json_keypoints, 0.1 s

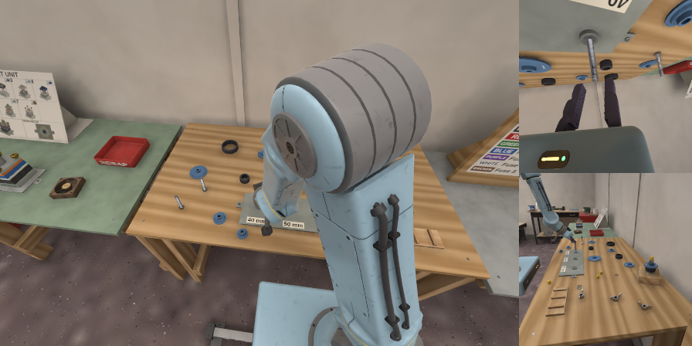R 401 250 95, 56 33 -76, -50 87 1, 30. Base. Camera 17 193 653, 65 8 -76, 12 -99 0
{"arm": {"points": [333.4, 210.0, 186.0, 413.7, 228.3, 95.1, 388.8, 271.6, 95.6]}, "base": [0.0, 0.0, 0.000]}

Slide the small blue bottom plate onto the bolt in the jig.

{"arm": {"points": [324.7, 231.9, 198.6, 388.8, 241.2, 94.5, 363.7, 284.2, 94.8]}, "base": [0.0, -0.1, 0.000]}
